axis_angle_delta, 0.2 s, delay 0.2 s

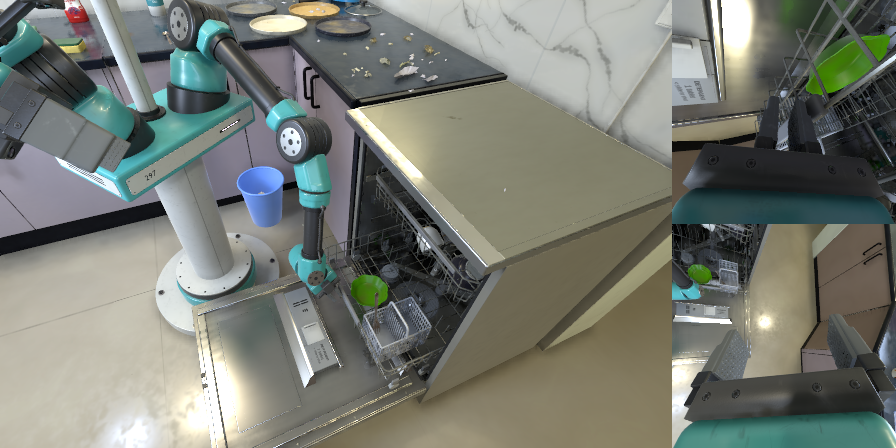R 539 -383 935, 69 37 -62, 72 -42 55, 94. L 583 29 149, 50 17 -85, 37 84 39, 15. Camera 881 -514 1128, -34 61 -72, 86 50 2

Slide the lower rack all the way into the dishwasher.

right position: 0.0 0.0 0.0
left position: 7.3 8.1 1.0; rotation: 0.76 -0.51 0.40 13.6; gripper: 1.8
